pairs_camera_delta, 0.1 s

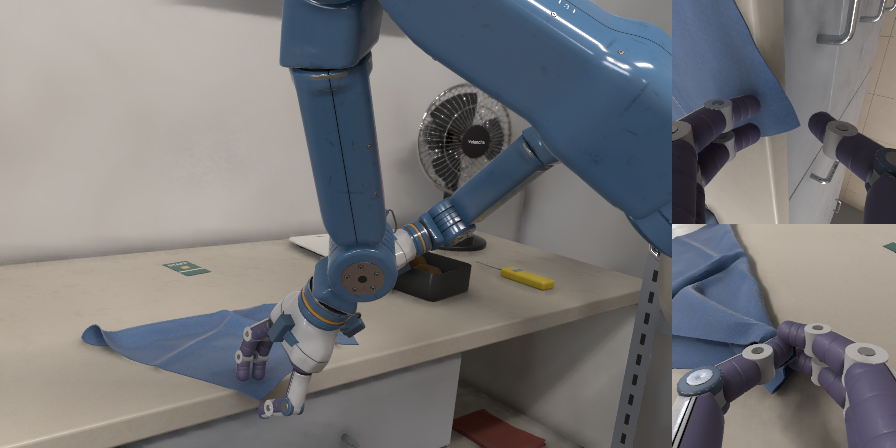R -1 94 1117, -88 42 -21, -33 -22 92, 0, tips 0 -2 142, 12 4 145, -12 9 146. L -91 197 781, -50 70 51, 40 71 -58, 34, tips 0 27 146, 12 -25 146, -12 -25 146. Camera 372, 8 -97 -21

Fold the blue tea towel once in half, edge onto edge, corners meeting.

R: position x=+1 y=+1 z=+0 rotation rx=-0.1 ry=+0.0 rz=+0.0 thumb thumb_x=+0 thumb_y=+4 thumb_z=-1 index index_x=+0 index_y=-5 index_z=-2 middle middle_x=+0 middle_y=-7 middle_z=-3 | L: position x=-5 y=-1 z=+11 rotation rx=-0.1 ry=+0.2 rz=+0.0 index index_x=+0 index_y=+0 index_z=+0 middle middle_x=+0 middle_y=+0 middle_z=+0
